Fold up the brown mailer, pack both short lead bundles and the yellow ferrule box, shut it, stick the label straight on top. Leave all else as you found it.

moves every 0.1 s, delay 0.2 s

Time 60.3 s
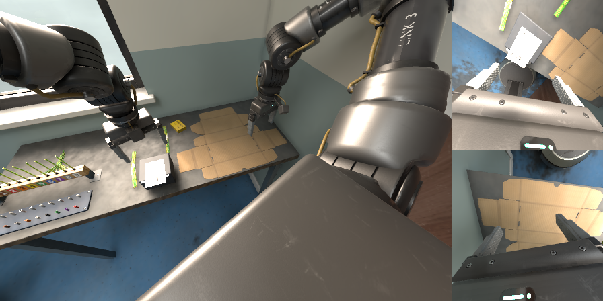C551 R535606367500600500422500438110e577494347 L436595327500600500578500562110e424494268 E462551

hold
B500500504
B500500515
B500500530
R498499500 L498500499 B500500544
R497499500 B500500556
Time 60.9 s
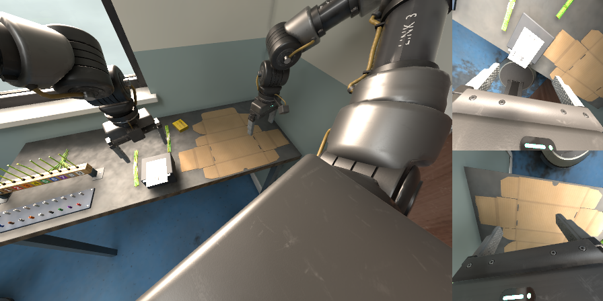C551 R535607367500600500422500438110e577494346 L436594327500600500578500562110e423494268 E462551

L497500499 B500500565
R498500499 B500500572
L499500499 B500500574
B500500576
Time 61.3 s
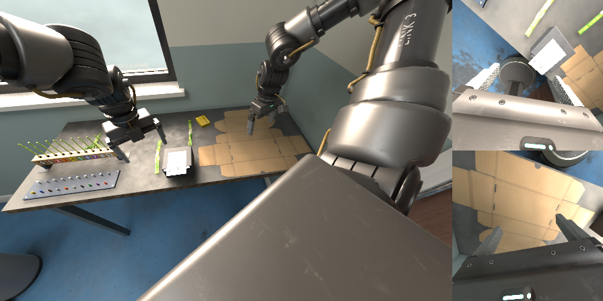C551 R535606367500600500422500438110e577494347 L436595327500600500578500562110e424494268 E462551

B500500571
B500500565
B500500556
B500500544
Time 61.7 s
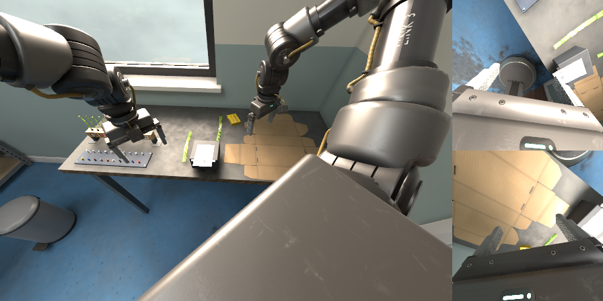C551 R535606367500600500422500438110e577494347 L436595327500600500578500562110e424494268 E462551

R502500500 L502500500 B500500530
B500500516
R503500500 L503499501
L502499501
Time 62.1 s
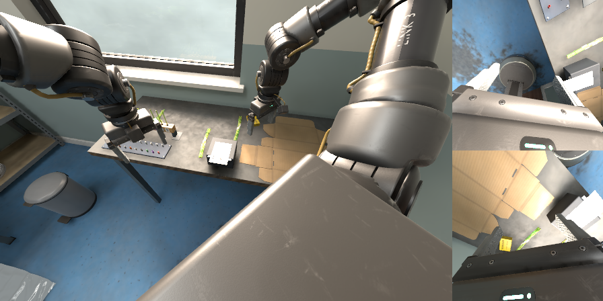C551 R535606367500600500422500438110e577494347 L436595327500600500578500562110e424494268 E462551

hold
hold
hold
hold
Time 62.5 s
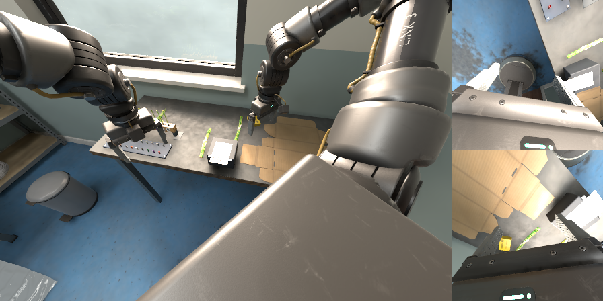C551 R535607367500600500422500438110e577494347 L436594327500600500578500562110e424494268 E462551

R501499500
R503499502
R505497503501499500500
R507496504502499501500
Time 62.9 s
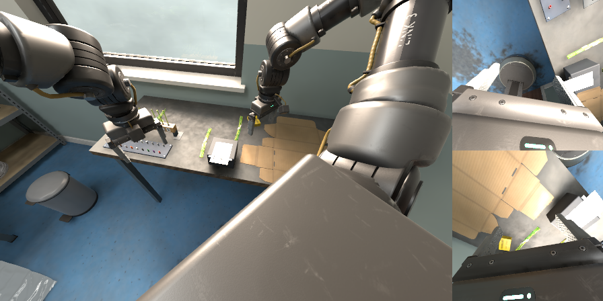C551 R536606368500600500422500438110e578494346 L436595327500600500578500562110e424494268 E462551

R510494506502499501500
R513493507502498501500
R515493508503498501500
R518493509503497501500
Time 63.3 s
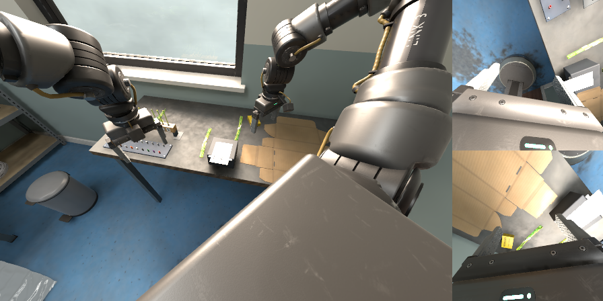C551 R540604370499600502423500436110e582494344 L436595327500600500578500562110e424494268 E462551

R519492509503497502500
R521492509503496502500
R523493508503496502500
R524494507503495502500
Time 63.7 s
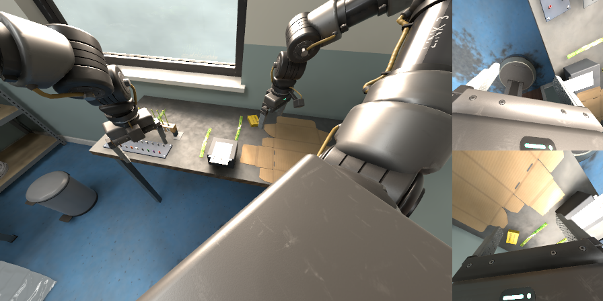C551 R547601373496600506426501433110e592495339 L436595327500600500578500562110e424494268 E462551

R524495506503495503500
R524497505503494503500e531514484
R523500503503493503500e532518485
R522503501503491503500e531521485
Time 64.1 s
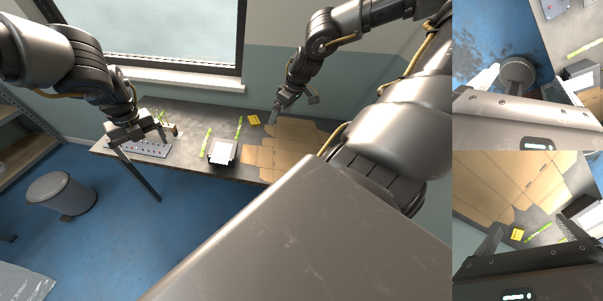C551 R557599376491599510431501428110e603499333 L436595327500600500578500562110e424494268 E462551

R520505500502490504500e529522486
R517508499502489504500e527526488
R513511499502488505500e525529490
R509514498502487505500e522532492
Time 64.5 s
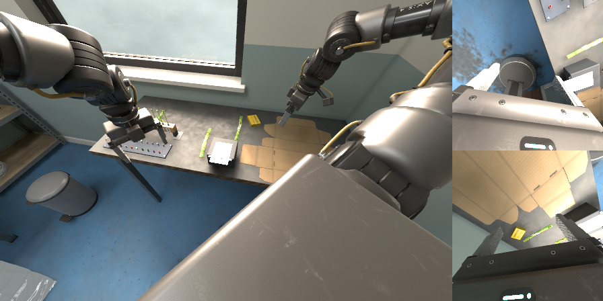C551 R565601376484598511441500419110e615508327 L436595327500600500578500562110e424494268 E462551

R504515497502485505500e519534495
R499516497502483505500e516535498
R494517497502481505500e513537501
R490518497502480505500e509537504
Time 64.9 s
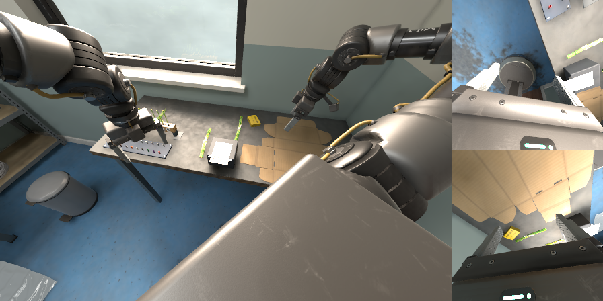C551 R567607375475596510459499409110e624521324 L436595327500600500578500562110e424494268 E462551

R485517498503479505500e505536507
R481515499504478505500e502534509
R477514500505476505500e497533513
R474512501506475504500e493530516
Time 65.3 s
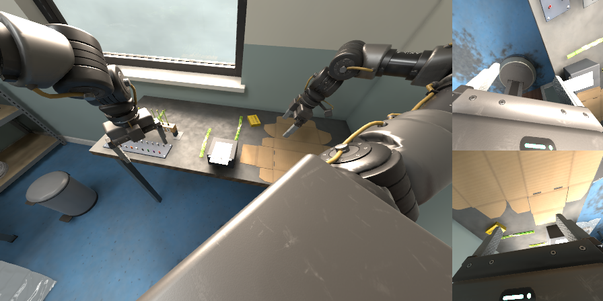C551 R561614375465594505488500401110e626535327 L436594327500600500578500562110e424494268 E462551

R472509501507473504500e489526518
R471506502507473503500e488522520
R470502503508473503500e485517522
R471501504508473502500e483514522
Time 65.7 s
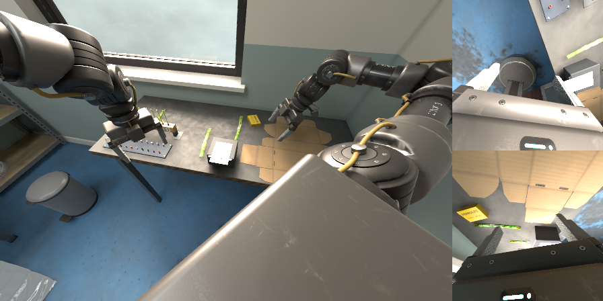C551 R551618375459591499524510403110e623546333 L436594327500600500578500562110e424494268 E462551

R471498504509473501500e480510523
R471497504508474500500e477506524 Le500500500
R471496505507476500500e476501525
R470494506506476499500e470494527 Le500500501
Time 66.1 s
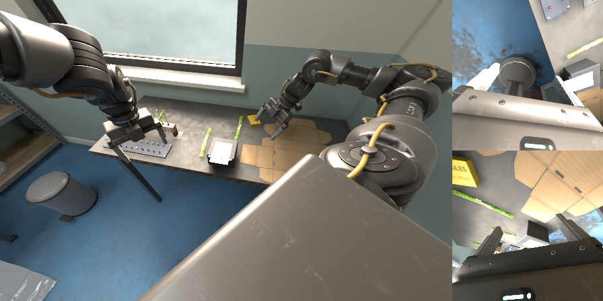C551 R539618377459591494556520420110e615551342 L436595327500600500578500562110e424494268 E462551

R470493506505478497500e466489528 Le500500499
R474492507504481495500e465484525
R478490507503483494500e465480523
R482488508503485493500e466476520
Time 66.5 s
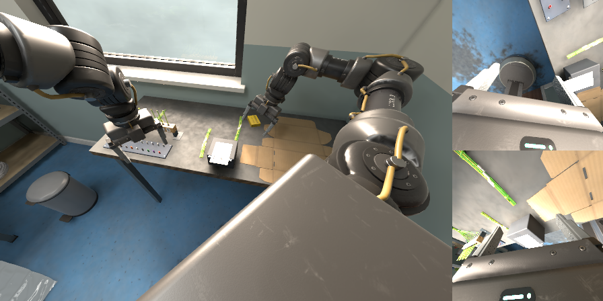C551 R528615379465593489578522442110e603547353 L436594327500600500578500562110e424494268 E462551

R486486510503488492500e466474517
R489484511504490491500e468470513
R493482513505492491500e471469509
R496481513505493491500e473469506
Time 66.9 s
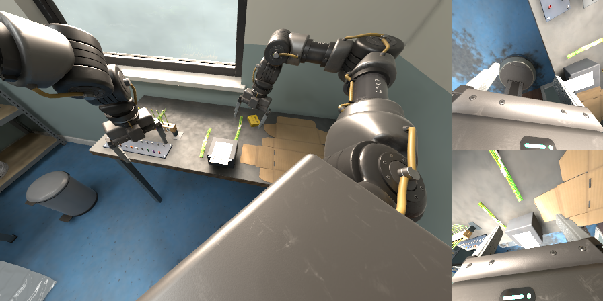C551 R522610383477597487590516459110e589537360 L436594327500600500578500562110e424494268 E462551

R499480513505494492500e476470503
R501480512505495492500e478472501
R503480512505496493500e482475499
R503481511504497494500e485476497
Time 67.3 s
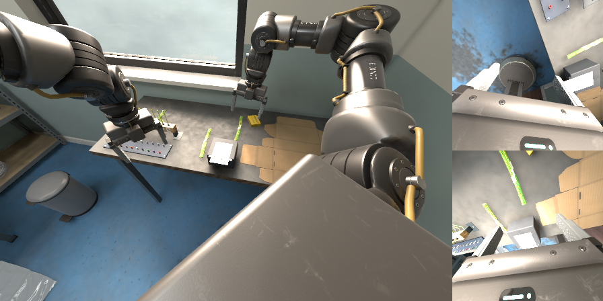C551 R521603389490599493594508468110e579525361 L436595327500600500578500562110e424494268 E462551

R503483510504498495500e487480497
R503484508504499495500e489483497
R503487506503499496500e492487497
R503491504e495491498
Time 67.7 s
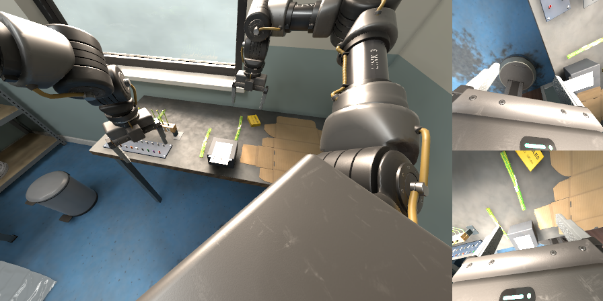C551 R523595393497600498596502471110e574516360 L436595327500600500578500562110e424494268 E462551

R502495503501500498500
R501497501501500499500
hold
hold
